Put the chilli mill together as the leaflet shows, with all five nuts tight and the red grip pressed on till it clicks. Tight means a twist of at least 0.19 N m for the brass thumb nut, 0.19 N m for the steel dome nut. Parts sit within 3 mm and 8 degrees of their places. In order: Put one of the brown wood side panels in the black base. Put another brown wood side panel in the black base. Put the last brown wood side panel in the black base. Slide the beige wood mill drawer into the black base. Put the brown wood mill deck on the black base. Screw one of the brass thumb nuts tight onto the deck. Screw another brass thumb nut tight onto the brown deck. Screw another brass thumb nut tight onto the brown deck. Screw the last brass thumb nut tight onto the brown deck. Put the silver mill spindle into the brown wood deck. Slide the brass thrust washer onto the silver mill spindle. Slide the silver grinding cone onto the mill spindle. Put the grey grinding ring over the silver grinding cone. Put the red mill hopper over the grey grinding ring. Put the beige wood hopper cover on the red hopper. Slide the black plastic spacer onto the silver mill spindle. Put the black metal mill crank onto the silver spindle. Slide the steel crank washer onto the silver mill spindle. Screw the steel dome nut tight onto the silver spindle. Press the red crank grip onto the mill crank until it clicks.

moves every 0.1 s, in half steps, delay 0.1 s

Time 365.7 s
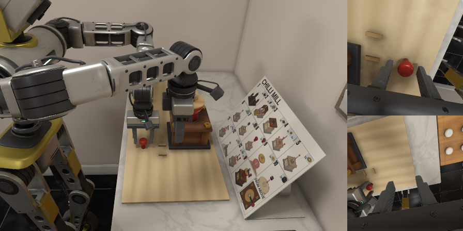C536 R510614387500600500508500400042e451559345 L482667438500600500400500492047e474590506

L500500500500500500460
L500500500500500500469
hold
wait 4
L501492502
L503480503
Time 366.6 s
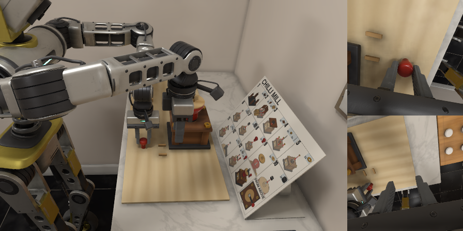C536 R510614387500600500508500400042e451559345 L482667438500600500400500492028e474590506

L507460506
L511440510
L518416516
L523400520
L528392522e486444522
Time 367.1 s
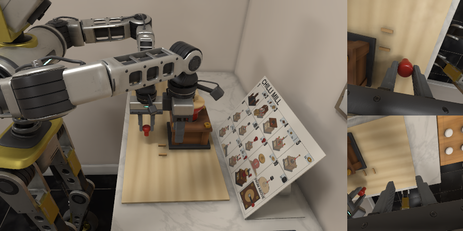C536 R510614387500600500508500400042e451559345 L485651441500600500400500492028e473583510

L528392522e484442518
L529392524
L531392525
L536394530
L537398532
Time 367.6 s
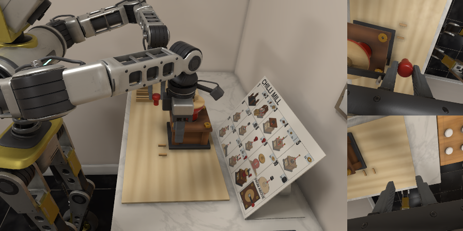C536 R510614387500600500508500400042e451559345 L493620447500600500400500492028e469569515

L536414530
L533432529
L525460521
L517486514
L510502507
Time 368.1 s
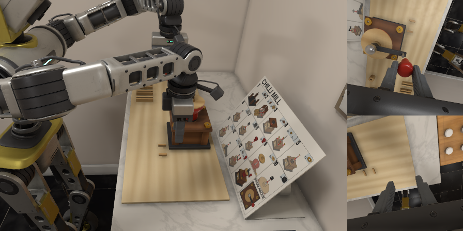C536 R510614387500600500508500400042e451559345 L502602455500600500400500492028e466562516

L503508503
L502508499
hold
hold
hold
L498506501
